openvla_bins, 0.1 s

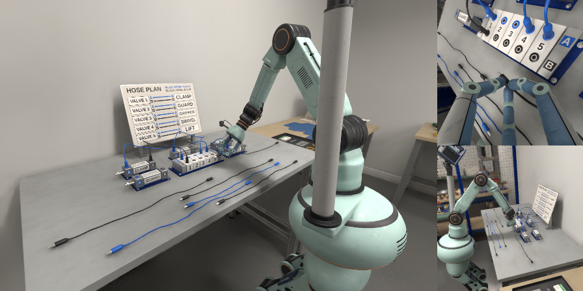R 17 36 1020, -59 81 -1, 55 42 72, 6, tips 0 -18 146, 8 1 143, -7 1 143. Base. Camera 1321, 3 -93 -36

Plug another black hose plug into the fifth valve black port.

128 118 124 142 125 124 0 128 128 128 128 128 128 128 128 128 128 128 128
